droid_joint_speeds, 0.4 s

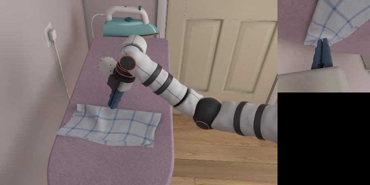R joints 51 34 73 35 -109 -50, 538 -411 955, 32 9 -94, -65 75 -15, 3. Torso joints 722. Camera 418 246 1562, 4 -76 -64, -100 -6 0

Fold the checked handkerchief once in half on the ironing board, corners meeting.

[-1.08, 0.56, 1.23, 0.82, -0.02, 1.30, 1.00, 0.000]
